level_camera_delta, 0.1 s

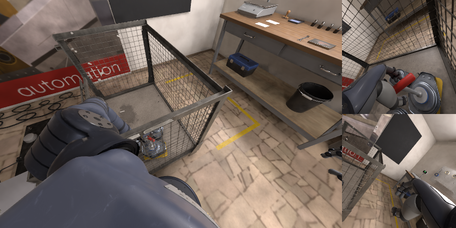R 465 353 80, -6 88 47, -11 -47 88, 30, tips 15 24 125, 24 69 125, 6 69 125, -10 40 66, -21 39 60. L -183 881 397, 0 100 -1, -54 -1 -84, 44, tips 15 -17 124, 23 -76 125, 6 -76 125, -10 -41 64, -21 -39 57. Base. Head 38 54. Camera 1357, 0 81 59, 100 0 0

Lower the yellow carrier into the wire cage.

R500500500500500500499t500500500i500500500m500500500r500500500l500500500 L501470501500500500499t500500500i500500500m500501499r500500501l500500501 B500500500
